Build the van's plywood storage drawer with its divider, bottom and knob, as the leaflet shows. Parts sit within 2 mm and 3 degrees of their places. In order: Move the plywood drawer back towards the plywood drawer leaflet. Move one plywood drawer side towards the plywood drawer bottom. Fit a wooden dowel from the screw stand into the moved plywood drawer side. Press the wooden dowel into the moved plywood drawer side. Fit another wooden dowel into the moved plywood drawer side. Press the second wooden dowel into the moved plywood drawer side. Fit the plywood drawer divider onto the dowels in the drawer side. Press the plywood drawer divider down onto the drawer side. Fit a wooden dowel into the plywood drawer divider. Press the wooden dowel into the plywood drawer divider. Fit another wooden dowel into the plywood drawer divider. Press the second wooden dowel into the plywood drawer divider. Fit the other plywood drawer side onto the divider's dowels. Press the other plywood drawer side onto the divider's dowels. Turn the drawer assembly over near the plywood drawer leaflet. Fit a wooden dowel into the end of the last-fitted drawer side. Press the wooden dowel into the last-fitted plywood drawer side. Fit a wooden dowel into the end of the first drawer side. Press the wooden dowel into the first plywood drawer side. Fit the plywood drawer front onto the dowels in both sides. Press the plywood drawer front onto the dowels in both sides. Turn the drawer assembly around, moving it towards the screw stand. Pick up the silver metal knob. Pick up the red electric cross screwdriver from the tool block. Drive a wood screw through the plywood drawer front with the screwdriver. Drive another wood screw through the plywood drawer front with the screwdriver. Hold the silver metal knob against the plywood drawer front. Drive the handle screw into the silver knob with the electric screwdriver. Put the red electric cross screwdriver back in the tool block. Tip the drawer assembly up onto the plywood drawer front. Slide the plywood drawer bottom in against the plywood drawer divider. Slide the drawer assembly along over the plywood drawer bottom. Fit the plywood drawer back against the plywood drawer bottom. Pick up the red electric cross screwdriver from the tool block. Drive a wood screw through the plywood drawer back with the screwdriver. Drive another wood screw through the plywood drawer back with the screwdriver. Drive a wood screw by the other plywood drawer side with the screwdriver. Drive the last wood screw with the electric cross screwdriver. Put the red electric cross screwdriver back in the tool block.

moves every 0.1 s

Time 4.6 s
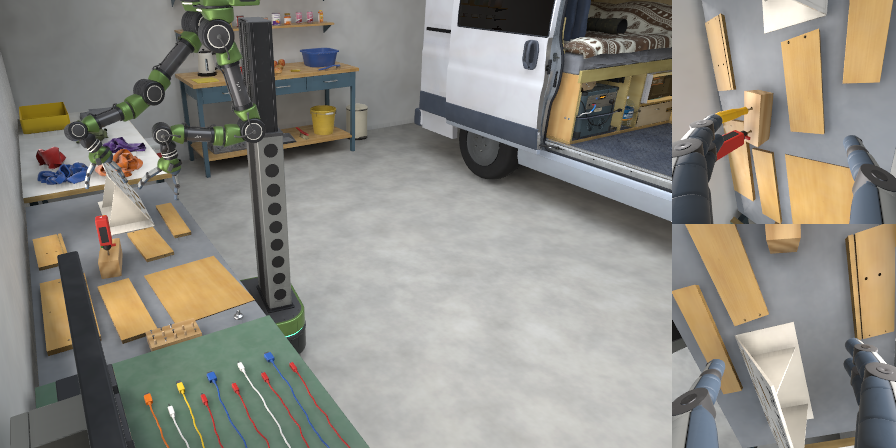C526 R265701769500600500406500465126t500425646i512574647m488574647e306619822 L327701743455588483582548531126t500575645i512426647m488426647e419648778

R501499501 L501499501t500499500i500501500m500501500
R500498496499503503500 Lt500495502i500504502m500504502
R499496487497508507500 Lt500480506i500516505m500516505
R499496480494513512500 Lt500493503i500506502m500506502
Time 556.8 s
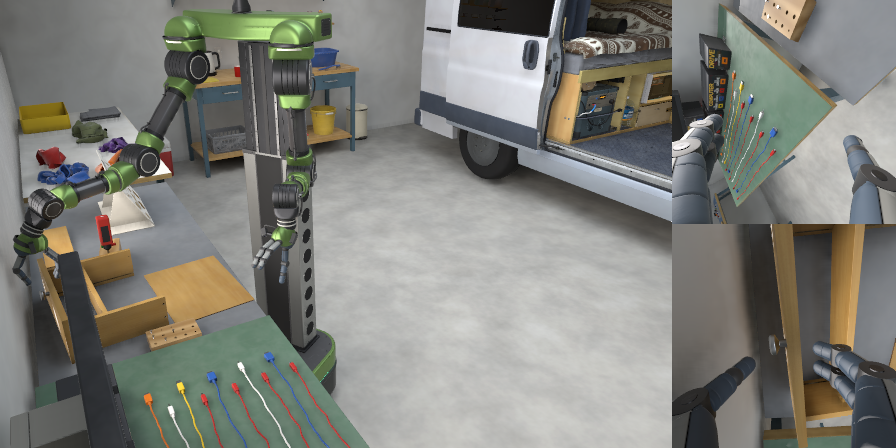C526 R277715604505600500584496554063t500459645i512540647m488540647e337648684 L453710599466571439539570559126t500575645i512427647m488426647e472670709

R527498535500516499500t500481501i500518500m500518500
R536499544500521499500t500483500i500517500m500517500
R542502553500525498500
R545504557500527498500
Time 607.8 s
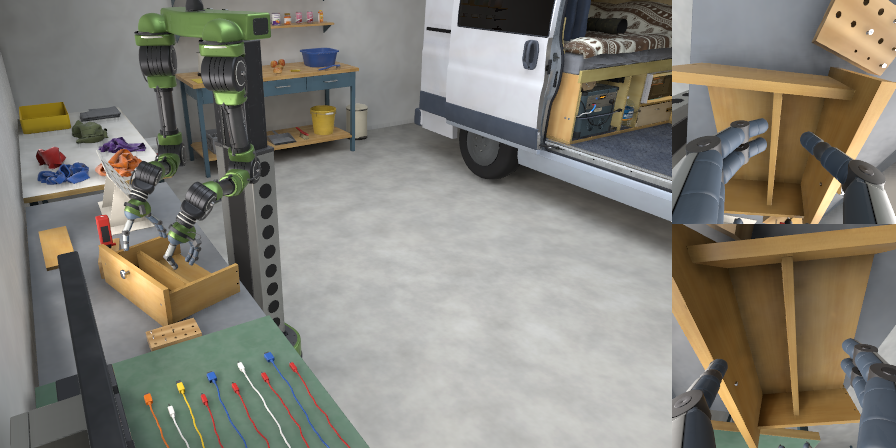C526 R336718667512598486568502573125t500428645i512570646m488570646e338674772 L379718626486598510432498427035t500527645i512474646m488474646e421671715

B513548501
L500499502 B511540500
B508527500
B504512500
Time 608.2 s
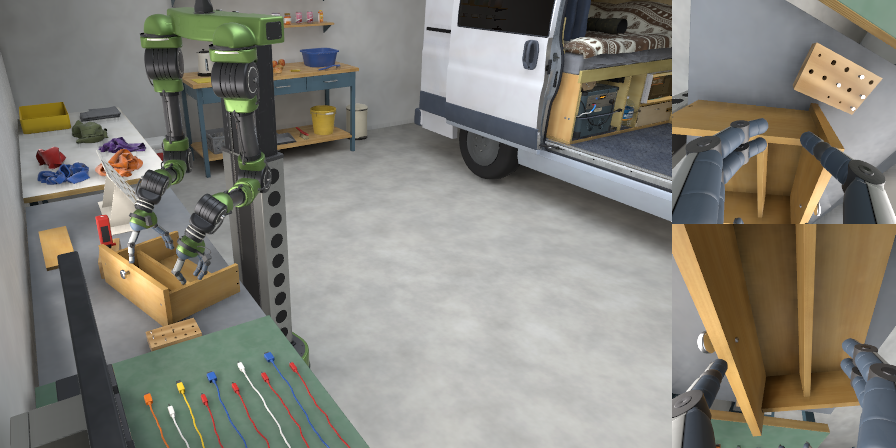C526 R346719648511599488568501573125t500428645i512570646m488570646e347674756 L390719608485598511432498427035t500527645i512474646m488474646e430671700

hold
hold
hold
hold
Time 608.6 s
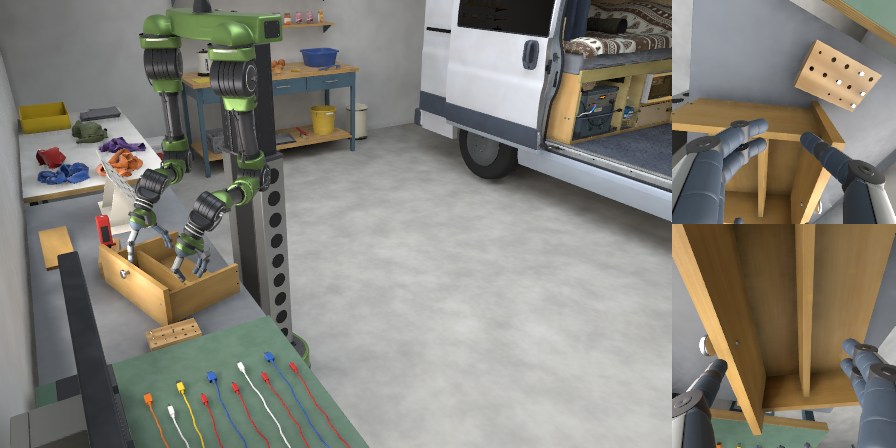C526 R345718651512598487568502573125t500428645i512570646m488570646e347674756 L388718610486598510432498427035t500527645i512474646m488474646e430671700

hold
hold
hold
hold
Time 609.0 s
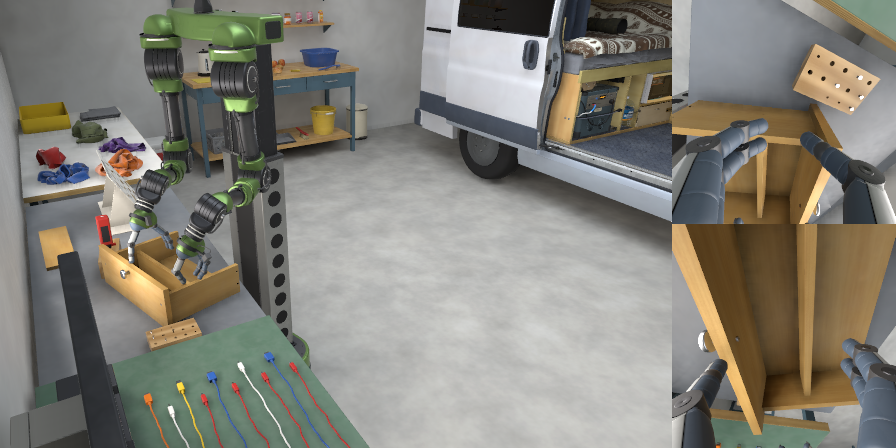C526 R346718649512598487568502573125t500428645i512570646m488570646e347674755 L389719608485598511432498427035t500527645i512474646m488474646e430671699

hold
R502496498498506496500
R504493493495513490500
R504489486492524483500
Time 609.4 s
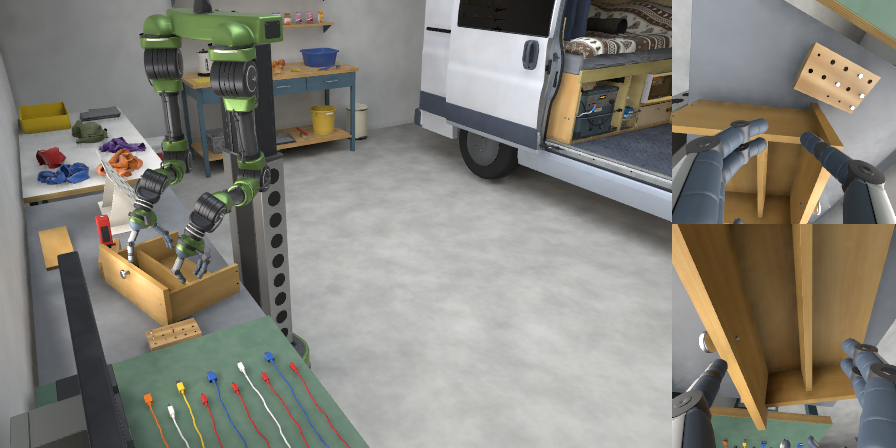C526 R346717648515597484573500569125t500428645i512570646m488570646e347674755 L389718609486598511432498427035t500527645i512474646m488474646e430671699

R501487481490532478500
R494485477488537475500
R486485475486539474500
R476485475485540474500
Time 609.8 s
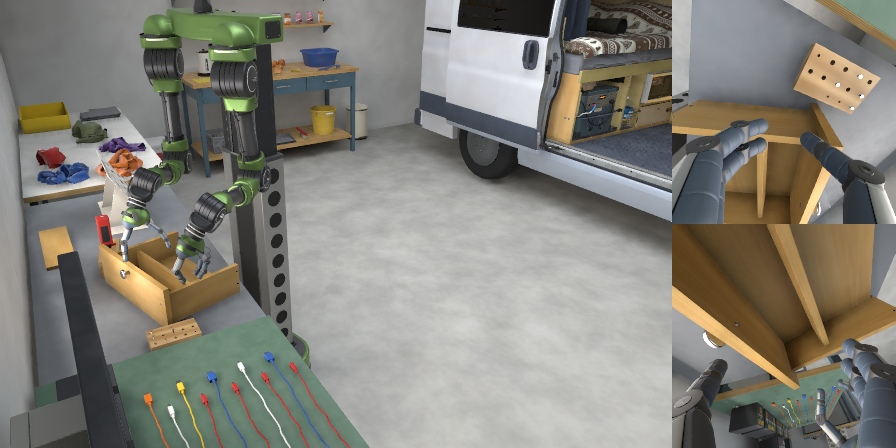C526 R345712640531587461592483534125t500428645i512570646m488570646e347674753 L389718609486598511432498427035t500527645i512474646m488474646e430671699

R469484476485541474500
R462484478485542474500
R456484481485542475500
R449485486485542475500
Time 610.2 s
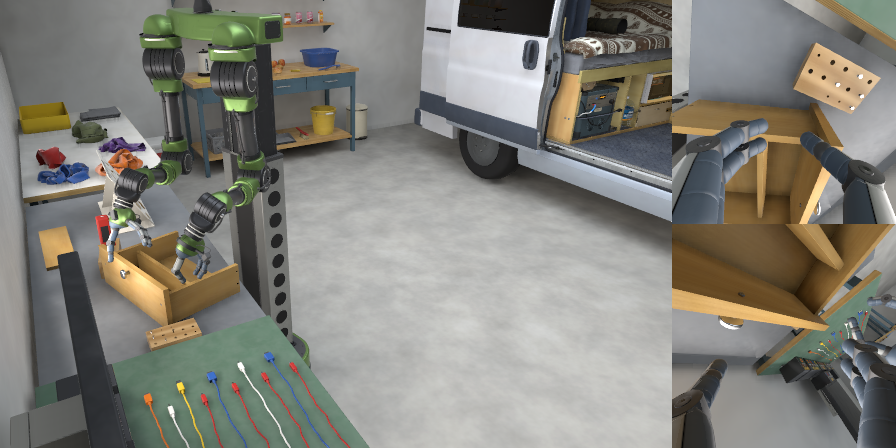C526 R333707631528567431589455493125t500428645i512570646m488570646e346674752 L389718609486598511432498427035t500527645i512474646m488474646e430671699

R443485490484542476500
R438486495484542476500
R434487500484542477500
R431489507484542477500
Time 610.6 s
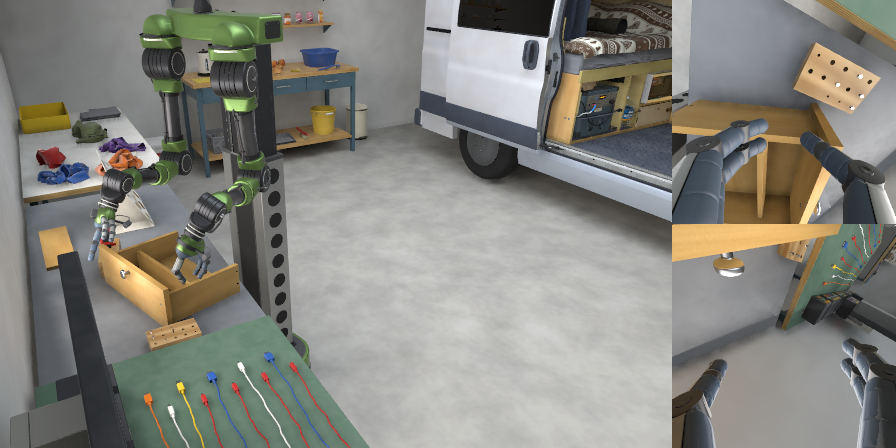C526 R311701627504547412560428465125t500428645i512570646m488570646e346674752 L389718609486598511432498427035t500527645i512474646m488474646e430671699

R428491513484543478500
R427493520483543478500
R426495526483543479500
R426499533483543479500
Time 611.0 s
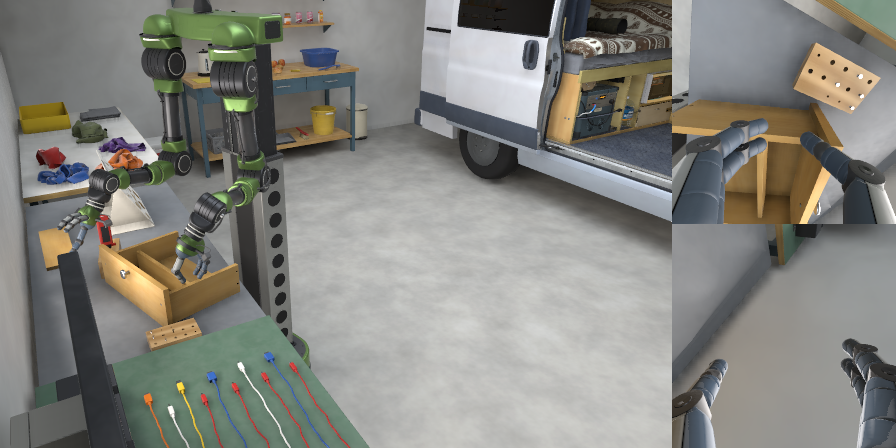C526 R284699633468532411517409461125t500428645i512570646m488570646e345674752 L389718609486598511432498427035t500527645i512474646m488474646e430671699

R427501539483543479500
R429504545483543479500
R431506550482544480500
R435509555482544480500
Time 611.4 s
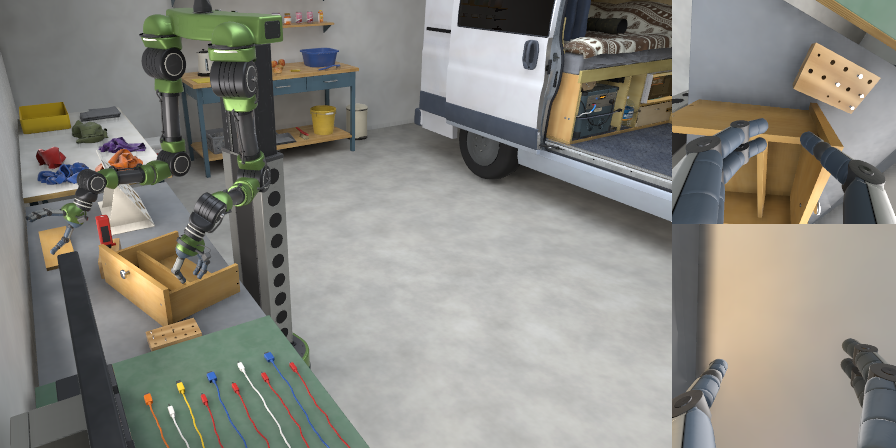C526 R257700648433528431477404483125t500428645i512570646m488570646e344674751 L389718609486598511432498427035t500527645i512474646m488474646e430671699

R439512559482544480500
R444515563482543480500
R449518566482543481500
R454519568481543481500
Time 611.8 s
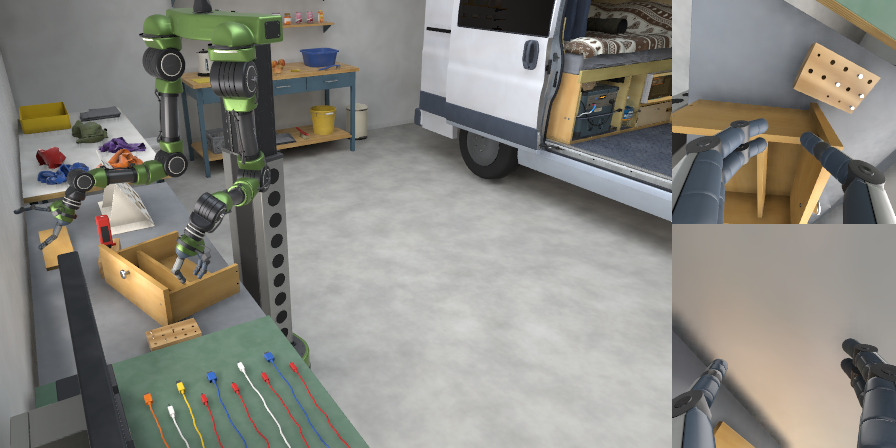C526 R236705670413536466455414523125t500428645i512570646m488570646e341673750 L389718609486598511432498427035t500527645i512474646m488474646e430671699

R459521568481544482500
R465523568480544482500
R471525568480543482500
R476526567480543482500
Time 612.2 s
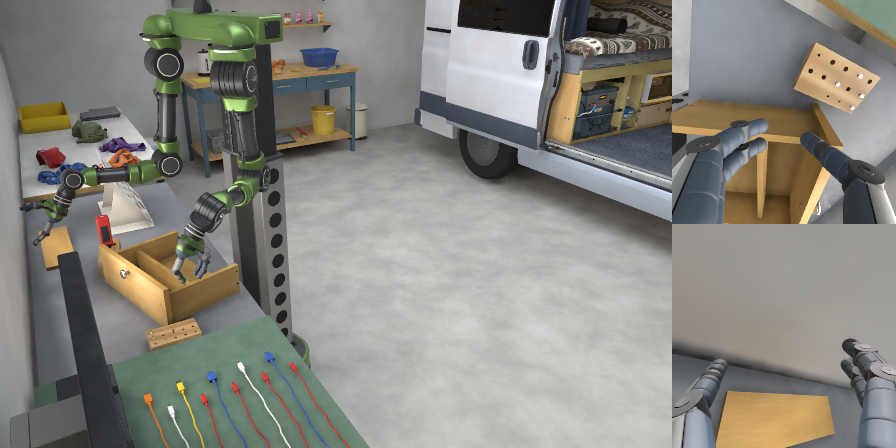C526 R222714695415552502461435565125t500428645i512570646m488570646e337673750 L389718609486598511432498427035t500527645i512474646m488474646e430671699

R480526565479543483500
R485527562479543483500
R488527559479543483500
R491527555479543484500
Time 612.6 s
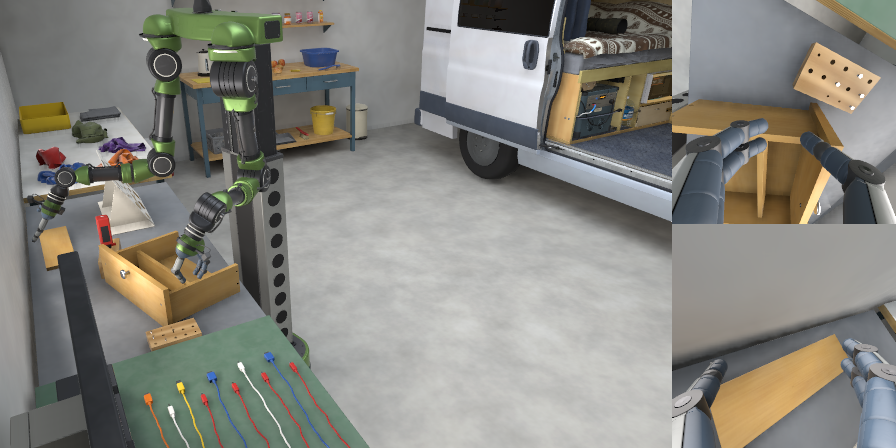C526 R216724718436573525492461592125t500428645i512570646m488570646e331672750 L389718609486598511432498427035t500527645i512474646m488474646e430671699

R494527551478543484500
R495526547477543485500
R496525543477542485500
R495524538476542485500
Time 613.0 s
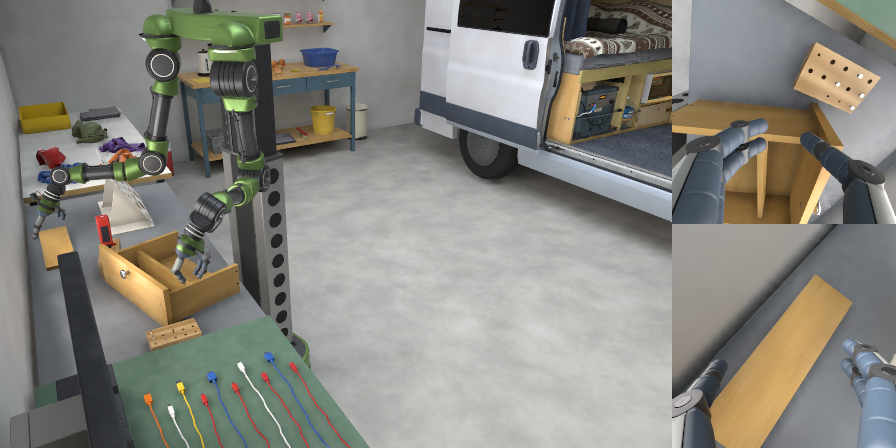C526 R214734735467590528536484592125t500428645i512570646m488570646e323671751 L389718609486598511432498427035t500527645i512474646m488474646e430671699

R493523534476542486500
R489522529477541487500
R487521524479537488500
R488516517483529491500
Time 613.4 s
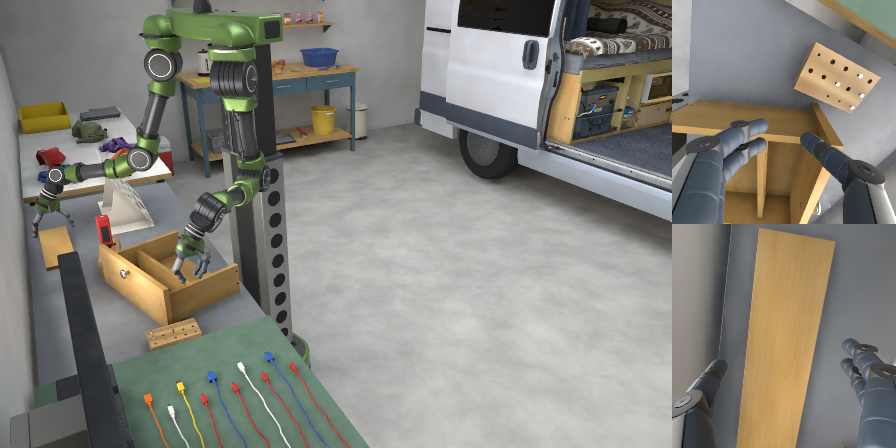C526 R211743745494599510575498566125t500428645i512570646m488570646e312667754 L389718609486598511432498427035t500527645i512474646m488474646e430671699

R492511511488520494500
R496505506494511497500
R499501502497505499500
hold
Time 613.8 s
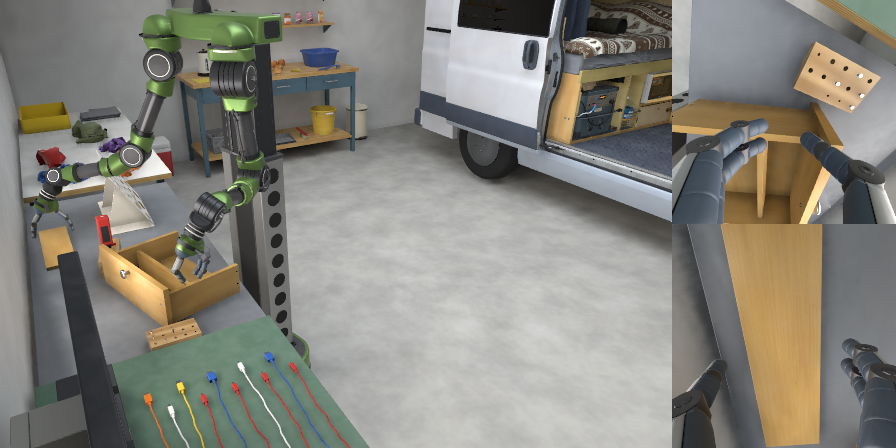C526 R209746748501600500586499551125t500428645i512570646m488570646e306665756 L389718609486598511432498427035t500527645i512474646m488474646e430671699

R501499500
hold
hold
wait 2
R502498499
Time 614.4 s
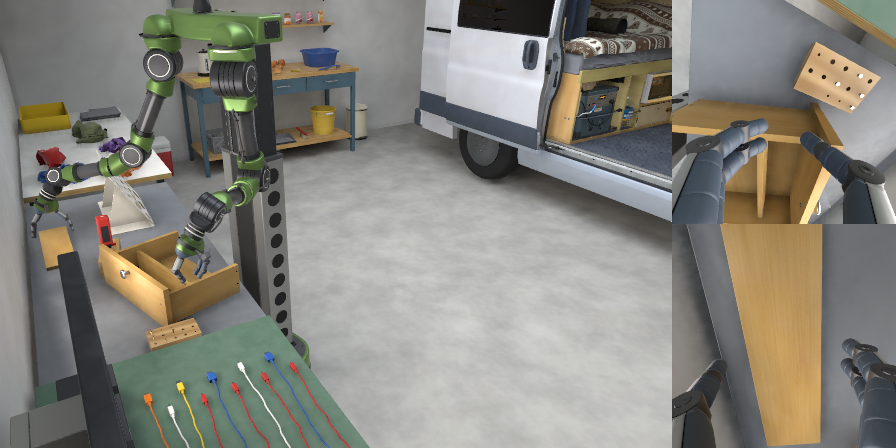C526 R209746748500600500586500551125t500428645i512570646m488570646e306665756 L389718609486598511432498427035t500527645i512474646m488474646e430671699

hold
hold
hold
R502510499
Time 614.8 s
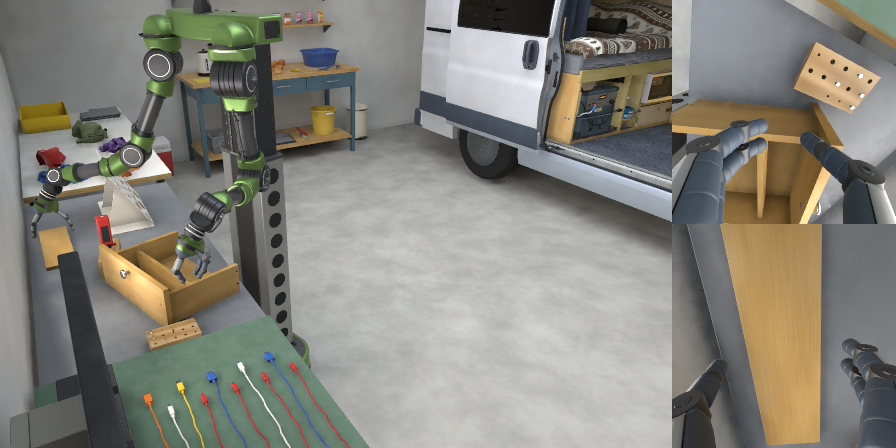C526 R209746748500600500586500551125t500428645i512570646m488570646e307665756 L389718609486598511432498427035t500527645i512474646m488474646e430671699

R502520498500500501500
R502525498
R502522499
R501519500
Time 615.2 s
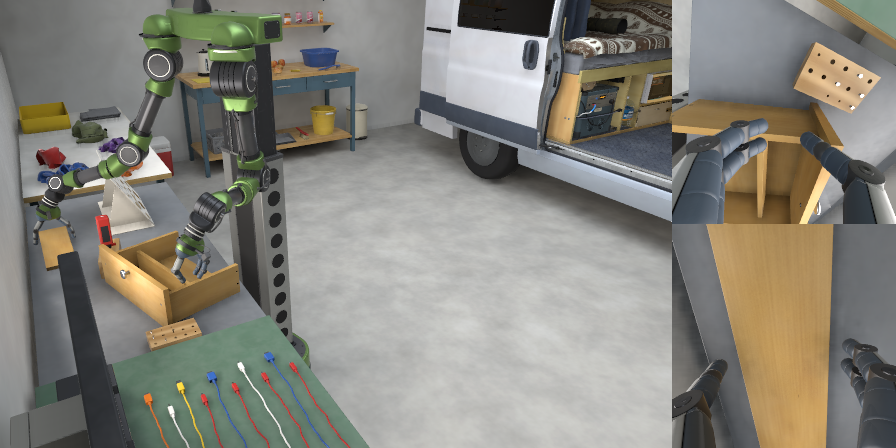C526 R209754747500600500586500551125t500428645i512570646m488570646e304663756 L389718609486598511432498427035t500527645i512474646m488474646e430671699

R501516500
R502510500
R501504500
hold
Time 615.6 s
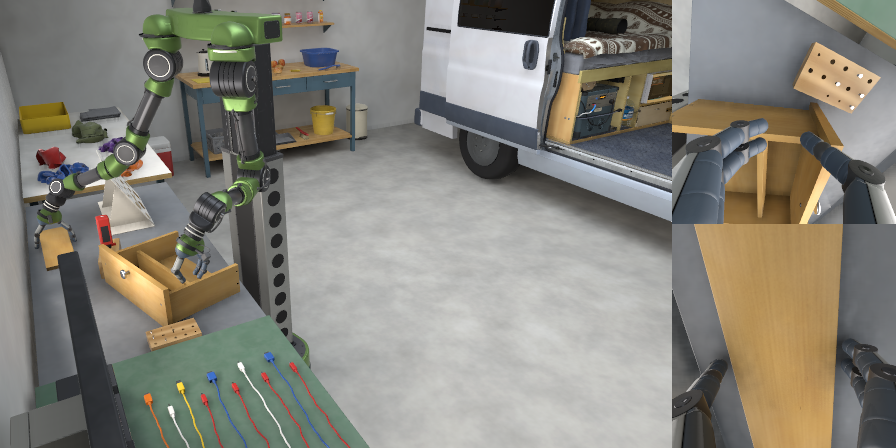C526 R209758747500600500586500551125t500428645i512570646m488570646e301662756 L389718609486598511432498427035t500527645i512474646m488474646e430671699

R501499500
hold
Rt500505500i500495500m500495500
hold
Rt500505500i500495500m500495500
Rt500505500i500495500m500495500
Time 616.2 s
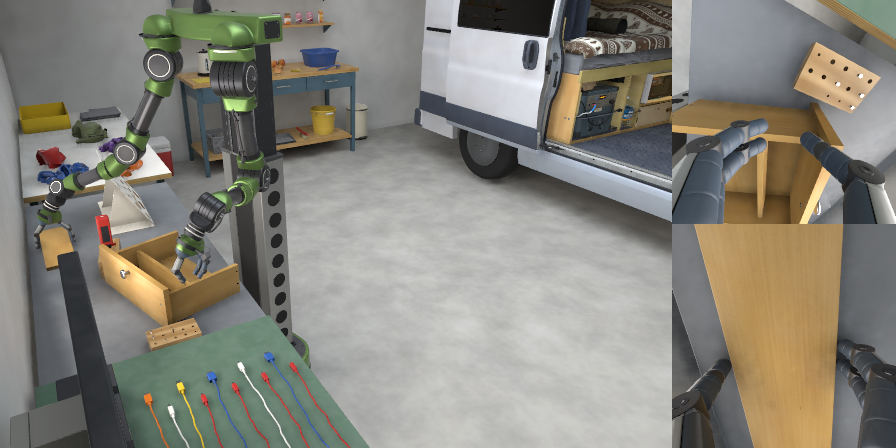C526 R210758747500600500586500551115t500433645i512565647m488565647e301662756 L389718609486598511432498427035t500527645i512474646m488474646e430671699

Rt500505500i500495500m500495500
Rt500505500i500495500m500495500
Rt500499500i500495500m500499500
Rt500519502i500486502m500485502
Rt500541499i500470501m500469501
Rt500557492i500457498m500457498
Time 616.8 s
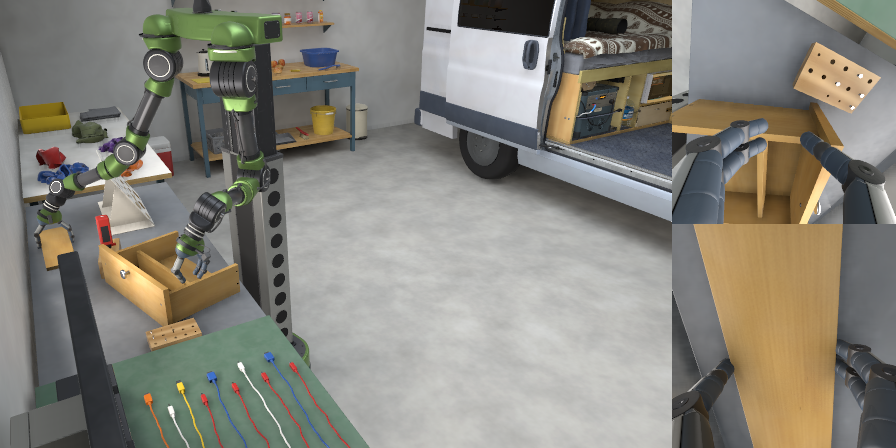C526 R210758747500600500586500551104t500439646i512560647m488560647e301662756 L389718609486598511432498427035t500527645i512474646m488474646e430671699

R501498500m500457497
R501492500t500556490i500455496m500454496
R501483500t500555490i500454496
R501469500
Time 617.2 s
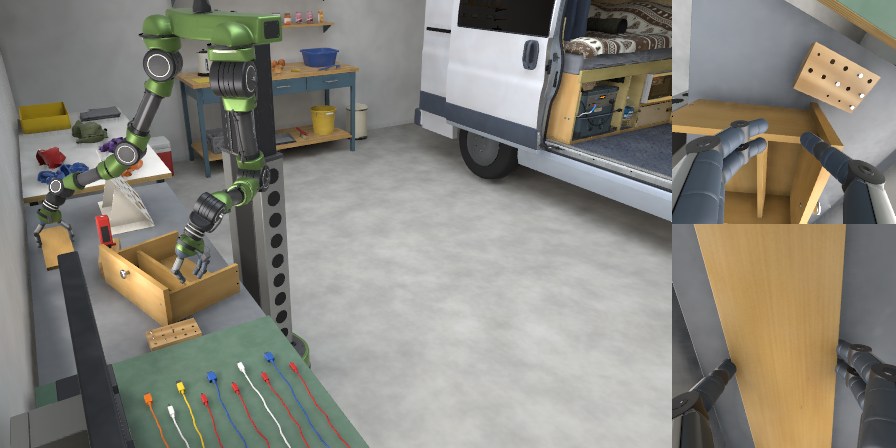C526 R210757747500600500586500551102t500441645i512560646m488560647e303663756 L389718609486598511432498427035t500527645i512474646m488474646e430671699

R501457500
R501442500500500500500
R501431500
R501424500
